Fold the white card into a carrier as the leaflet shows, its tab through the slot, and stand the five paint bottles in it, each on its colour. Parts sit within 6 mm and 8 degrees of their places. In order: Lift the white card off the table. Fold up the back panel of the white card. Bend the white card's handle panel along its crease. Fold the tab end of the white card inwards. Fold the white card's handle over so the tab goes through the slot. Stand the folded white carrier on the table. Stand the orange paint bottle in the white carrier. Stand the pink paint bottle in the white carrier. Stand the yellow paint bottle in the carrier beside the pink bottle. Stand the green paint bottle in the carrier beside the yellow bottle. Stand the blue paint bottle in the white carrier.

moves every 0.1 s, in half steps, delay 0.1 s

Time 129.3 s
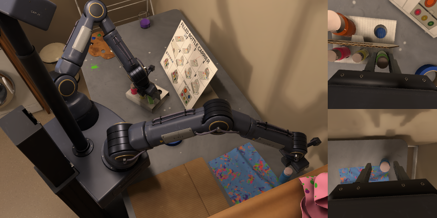C553 R613782379523597512544501410057e530689378 L464793487516597520579500438030e416679512

L498510501e502516508
L498510501
L498510501
L497510499
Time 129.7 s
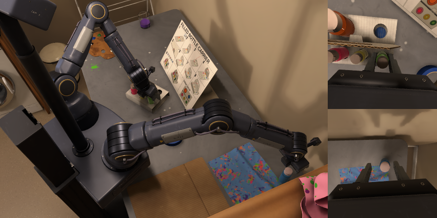C553 R613782379523597512544501410057e530689378 L464795487516597520579500438030e417682513

L497510499
L497510499
L498508501
L498504501
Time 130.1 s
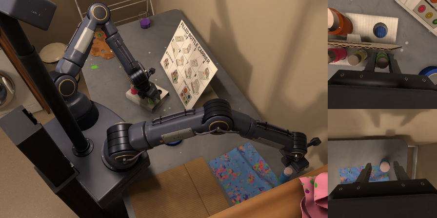C553 R613782379523597512544501410057e530689378 L464798487516597520579500438030e418684513

L497502499
hold
hold
R495514494 L497498499500500500516
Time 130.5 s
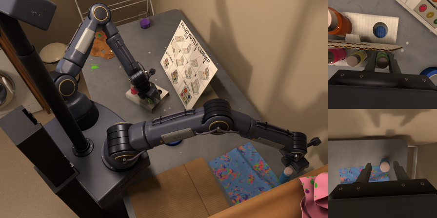C553 R613782379523597512544501410057e530689378 L464798487516597520579500438030e418684513

R491536487
R491558487
R493566490
R494556497
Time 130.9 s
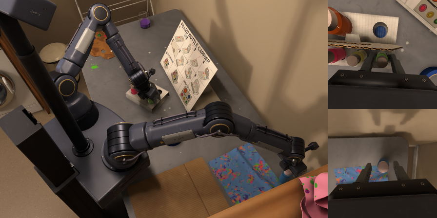C553 R612791377523597512544501410057e532695377 L464798487516597521579500438046e418684513

R496540500
R497520499
R497506499
hold
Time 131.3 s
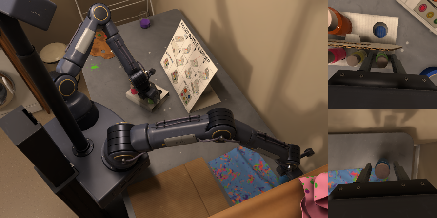C553 R612799376523597512544501410057e533698376 L464798487516597520579500438046e418684513

R496498502500500500497
hold
hold
R497496499
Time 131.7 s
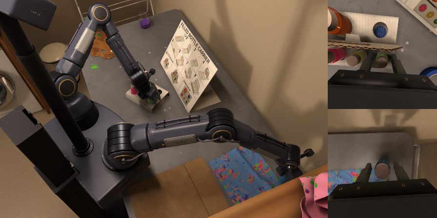C553 R612799377523597512544501410054e533699376 L464798487516597520579500438046e418684513

R497496499500500500497
hold
R497498499499500498497
hold
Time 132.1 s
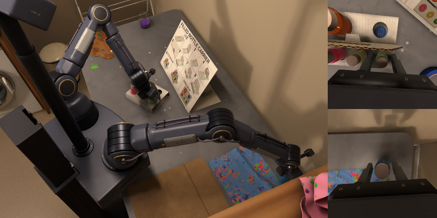C553 R612799376523597512544500410048e533698376 L464798487516597520579500438046e418684513

R498496501500500500497
hold
R497498499500500500497
hold
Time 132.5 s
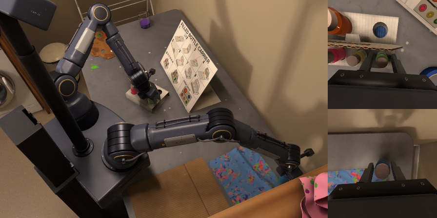C553 R612799377523597512544500410042e533698377 L464798487516597520579500438046e418684513

R497498499500500500497
hold
R497496499500500500497
hold
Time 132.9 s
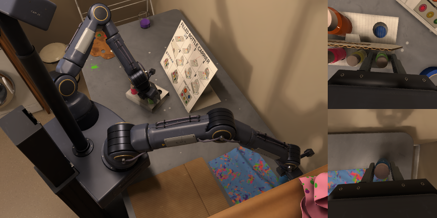C553 R612799376523597512544500410036e533699376 L464798487516597520579500438046e418684513

R498496501502500499497
hold
hold
hold
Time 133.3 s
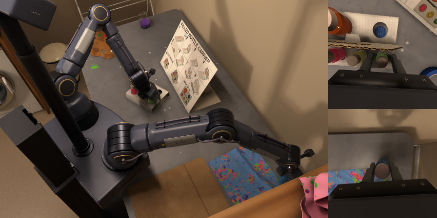C553 R612799377523597512544501410036e533699376 L464798487516597520579500438046e418684513

R496474500 L497476499
R493448504e491464514 L496450502
R483426516499498498500e483440520 L496418505
R467422533500494500500 L491400509
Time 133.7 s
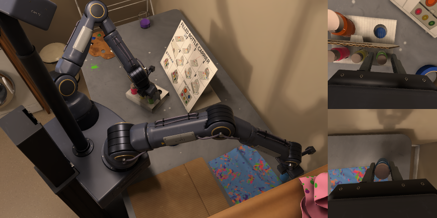C553 R611791378523596512544501410036e531691378 L464789487516597521579500438046e413677512

R448424552500484500500 L481390524
R431430567500474500500 L468396542
R424436576500462500500 L453416561e392446489
R426438575498452501500 L444438574
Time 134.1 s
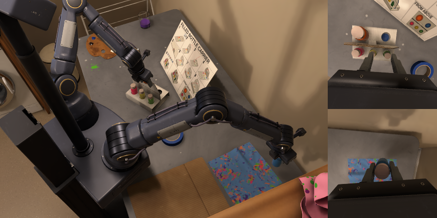C553 R598776391521596516559501419036e522673381 L458768495516597520579500438046e394661507

R431444570498446501500 L437458587
R434446568500440500500 L433470596
R437452560500440500500 L430478595
R438454559500440500500 L432478594e426494484
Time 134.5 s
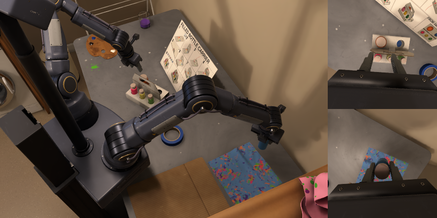C553 R585765405513597523587500450036e515662380 L445761514516597520579500438046e374655504

R437458560501440502500 L432478594e433498488
R436462563501440502500 L430480595e442500488
R438468562500442500500 L435480591500500500500e453502488
R435476561500440500500 L438482584e461506494
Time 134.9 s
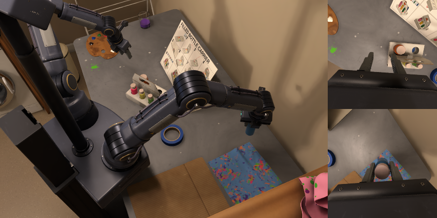C553 R572757418502597526600500492036e510657380 L431757534516597520579499438046e361655501

R433480562500440500500 L450484569e471508497
R433484562501442502500 L463490546e482508500
R433490562501442502500 L481494524
R431494563500440500500
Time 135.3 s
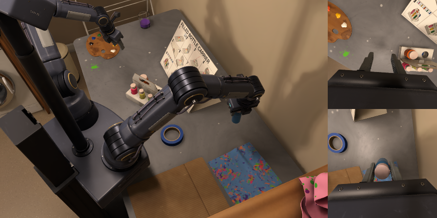C553 R558754432490597524594501535036e508655383 L423754546516597520579499438046e356656500

R430498564500440500500
R431498563500442500500
R433498562501442502500 L499498498
R431498563501440502500
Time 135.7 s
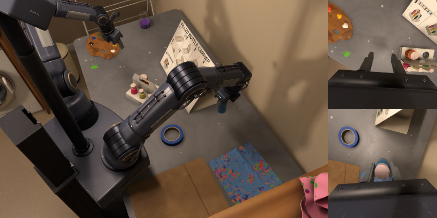C553 R544754446481597517570501572036e508656388 L423754546516597520579500438046e356656500

R433498562502440499500
R433498562502440499500e496510549
R432498565500440500500
R431502563500440500500
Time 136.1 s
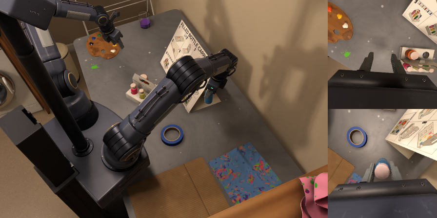C553 R530754460475597508532501595036e507658398 L423754546516597520579500438046e356656500

R433506562500440500500
R436506558500442500500
R437508560501442502500
R437510560503442501500
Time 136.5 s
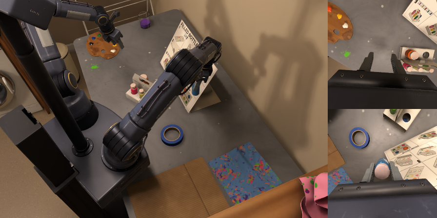C553 R516756473474596496489501599036e506663410 L423754546516597520579500438046e356656500

R437514560502440499500
R437518560500440500500
R434522564500440500500
R431524570502444499500
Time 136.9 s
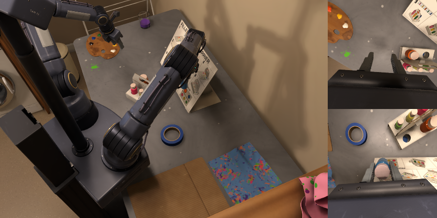C553 R503760487478596486448501585036e502671424 L423754546516597520579500438046e356656500

R426524575502450499500
R423528577500458500500
R425530573500470500500
R427534563502480499500
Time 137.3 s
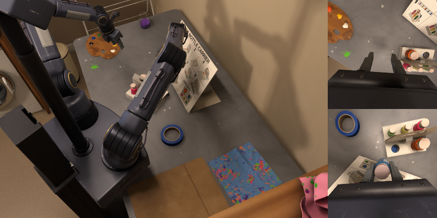C553 R487766503483596479424501565036e492683441 L423754546516597520579500438046e356656500

R435544536503490501500
R447554503501496502500
R459562478
R466562466
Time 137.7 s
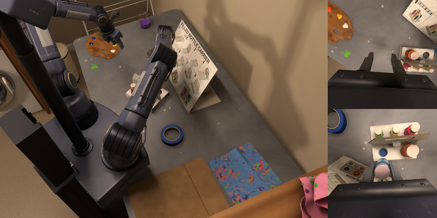C553 R475777506484596479421500561036e487689447 L423754546516597520579500438046e356656500

R478552466
R485540476
R494520488
R496506493
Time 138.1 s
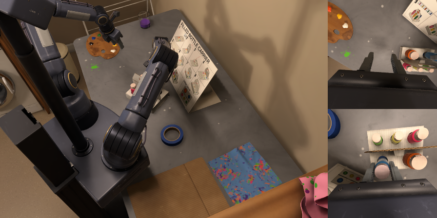C553 R472786502484596479421500561036e488690446 L423754546516597520579500438046e356656500

hold
hold
hold
hold
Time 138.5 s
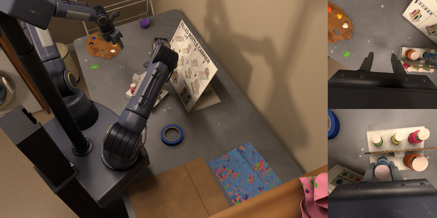C553 R472786501484596479421500561036e488690446 L423754546516597520579500438046e356656500

R501498497
R503498496 L502498495
hold
hold
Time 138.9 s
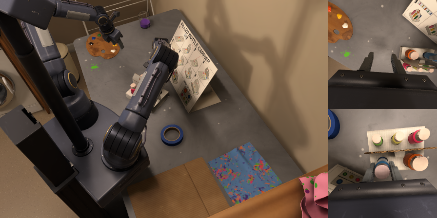C553 R472786501484596479421500561036e488690446 L424754546516597520579500438046e356656500

hold
R498500496
R497506495
R497510495
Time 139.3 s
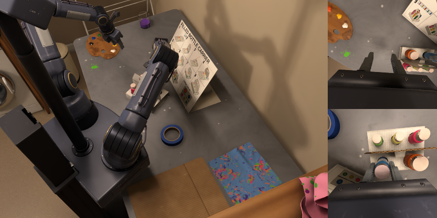C553 R472787501484596479421500561036e488690446 L424754546516597520579500438046e356656500

R500510496
R501508497
R501510497
R500510496
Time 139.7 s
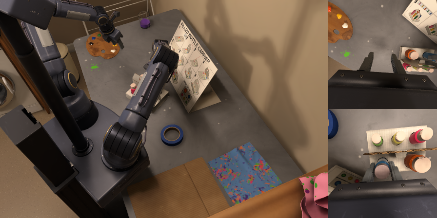C553 R472789501484596479421500561036e488691447 L424754546516597520579500438046e356656500

R501510497
R501510497
R501510497
R501508497
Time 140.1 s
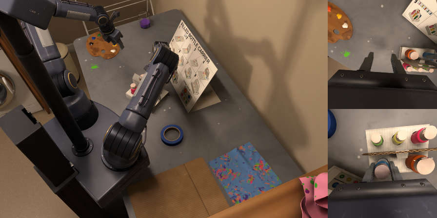C553 R472792501484596479421500561036e489693447 L424754546516597520579500438046e356656500

R501508497
R499510498
R499510498
R501510497
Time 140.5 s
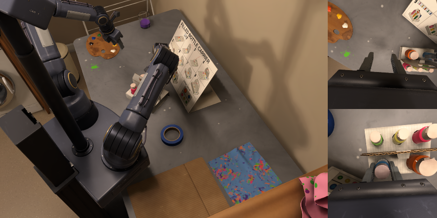C553 R472794501484596479421500561036e488694448 L424754546516597520579500438046e356656500

R501510497
R501510497
R501508497
R501508497
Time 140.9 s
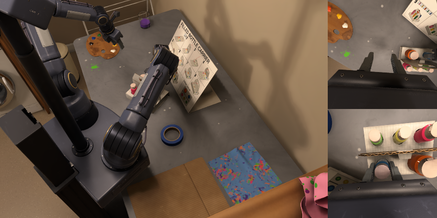C553 R472797501484596479421500561036e489696448 L424754546516597520579500438046e356656500

R501510497
R499508498
hold
hold
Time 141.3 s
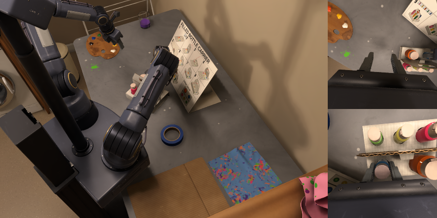C553 R472798501484596479421500561036e488697449 L424754546516597520579500438046e356656500

hold
R501498497500500500516
hold
hold
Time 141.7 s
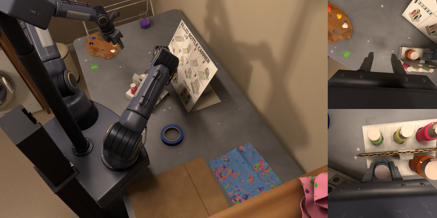C553 R472798501484596479421500561036e488697449 L424754546516597520579500438046e356656500

hold
hold
hold
R499488498
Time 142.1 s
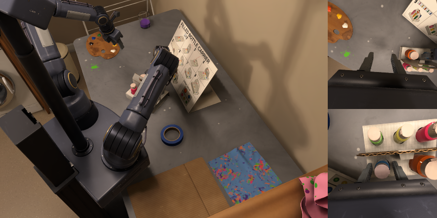C553 R472798501484596479421500561052e488697449 L424754546516597520579500438046e356656500

R499470498
R501444497 L501496497
R500420496
R506410490e498440479
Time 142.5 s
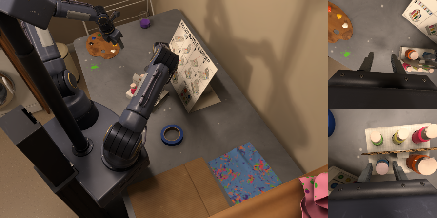C553 R472788501484596479421500561052e489690446 L424754546516597520579500438046e356656500

R517418480
R533434465
R554448447500500500500
R565456434
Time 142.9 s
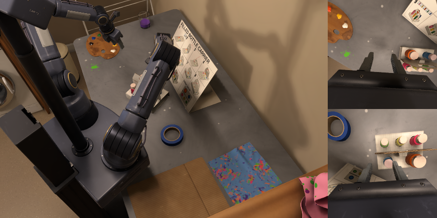C553 R479774494484597479421500561052e492678438 L424754546516597520579500438046e356656500

R571460429
R573460428
R573460428
R570460427
